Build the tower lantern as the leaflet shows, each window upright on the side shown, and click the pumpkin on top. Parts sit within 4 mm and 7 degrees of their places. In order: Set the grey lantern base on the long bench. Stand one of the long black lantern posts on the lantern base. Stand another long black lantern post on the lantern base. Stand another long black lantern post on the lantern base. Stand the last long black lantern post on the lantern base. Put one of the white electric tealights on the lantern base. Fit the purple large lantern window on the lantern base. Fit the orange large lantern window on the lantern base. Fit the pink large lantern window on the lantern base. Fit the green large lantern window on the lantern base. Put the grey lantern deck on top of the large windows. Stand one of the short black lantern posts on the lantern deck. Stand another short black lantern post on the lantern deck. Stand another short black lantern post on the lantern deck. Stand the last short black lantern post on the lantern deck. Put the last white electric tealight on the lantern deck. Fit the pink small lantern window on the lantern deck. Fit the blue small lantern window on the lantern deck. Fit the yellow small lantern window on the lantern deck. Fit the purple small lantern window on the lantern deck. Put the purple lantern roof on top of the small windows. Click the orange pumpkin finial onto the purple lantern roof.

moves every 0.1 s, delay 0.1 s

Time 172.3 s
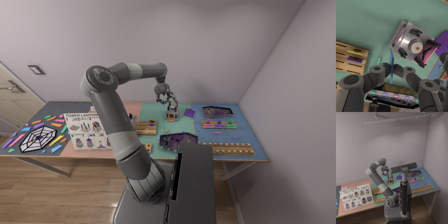C548 R495661428509600500599491510000t500487675i530596675m500509678r470596675e438569346 E422548

R523502526501528500500
R513510515501516500500
R506514506501507500500
R502510501
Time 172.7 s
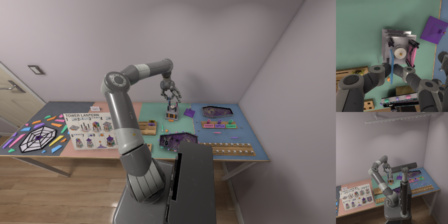C548 R501665435508600498598491481000t500487675i530594676m500509678r470594676e443578355 E422548

R500503500
hold
hold
hold
R500501499500501499500
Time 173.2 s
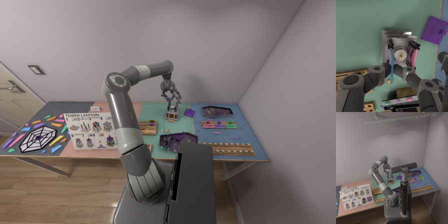C548 R501665435509600499598491481000t500487675i530594676m500509678r470594676e443578355 E422548

R500503499
R500505500
R500505500
R500505500
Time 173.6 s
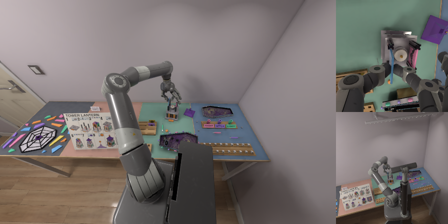C548 R501667435509600499598490480000t500487675i530594676m500509678r470594676e442579355 E422548

R500505500e496506501
Re497505501
R500501500
hold
